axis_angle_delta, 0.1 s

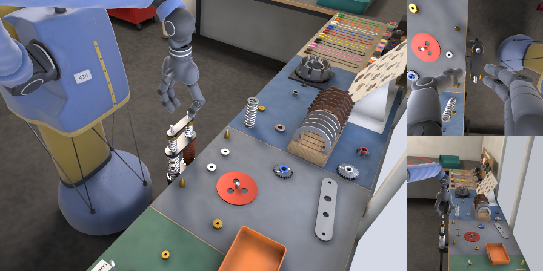R 643 -67 208, 0 0 -100, -100 0 0, 44, tips 0 -37 177, 15 29 178, -15 29 178. Base. Camera 1088 -664 782, -38 63 -68, 84 54 3

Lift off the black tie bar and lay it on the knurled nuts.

position: -0.4 0.0 -2.4; rotation: 0.06 0.35 -0.94 1.6; gripper: 3.6; thumb: 0.0 0.6 -0.1; index: 0.0 -0.3 -0.1; middle: 0.0 -0.3 -0.1
base: 0.0 0.0 0.0
